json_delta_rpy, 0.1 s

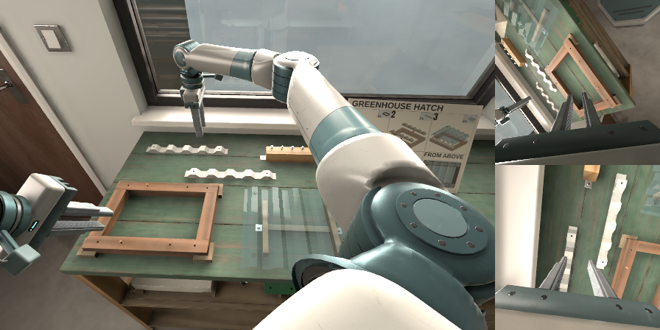R 737 -438 141, -1 1 -100, -69 72 2, 52. L 527 -31 215, 25 -48 -84, -14 84 -52, 22. Base. Head -45 44. Camera 115 -60 640, 50 -51 -70, -71 -71 0

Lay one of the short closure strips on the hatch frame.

{"right": {"position": {"x": 6.6, "y": -1.7, "z": -16.5}, "rotation": {"roll": -0.1, "pitch": 0.1, "yaw": -0.2}}, "left": {"position": {"x": -1.6, "y": 0.7, "z": -12.4}, "rotation": {"roll": -3.6, "pitch": -1.2, "yaw": 1.3}}}
